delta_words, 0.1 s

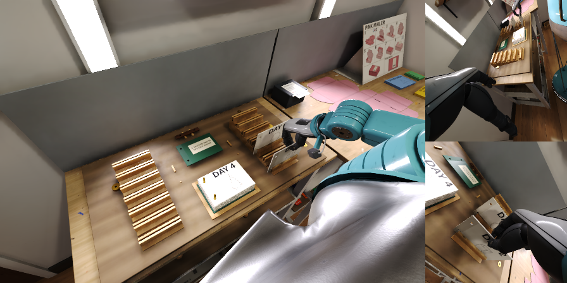R 255 471 412, 15 98 9, -51 0 86, 0, tips 16 42 123, 21 55 125, 4 54 124. L -448 335 -77, 0 100 0, -31 0 -95, 96, tips 15 12 123, 21 -106 124, 4 -106 125. Base. Head -42 48. Camera 1390, 0 74 67, 100 0 0

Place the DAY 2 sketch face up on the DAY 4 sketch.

R up 6 tipaway 0 open 1t501518492i499492497m500491495
